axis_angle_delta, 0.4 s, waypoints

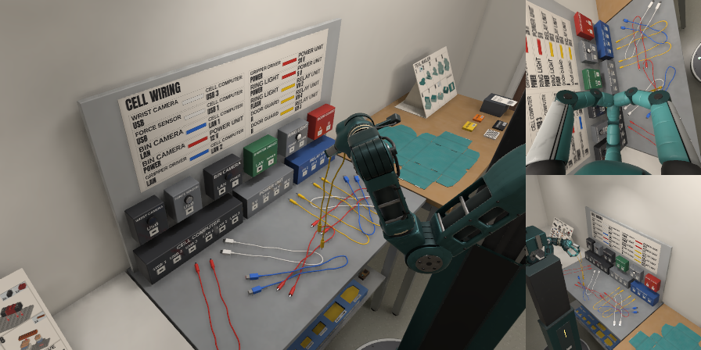R 74 -400 470, -53 -46 -71, 59 39 -70, 0, tips 0 -7 137, 7 4 138, -7 4 137. Base. Camera 803 -62 976, -61 -51 -61, -64 77 1

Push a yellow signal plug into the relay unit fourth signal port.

position: 0.0 0.0 0.0; gripper: 0.5; thumb: 0.0 1.4 -1.2; index: -1.8 -1.1 -1.7; middle: 1.8 -1.0 -1.6
base: 0.0 0.0 0.0
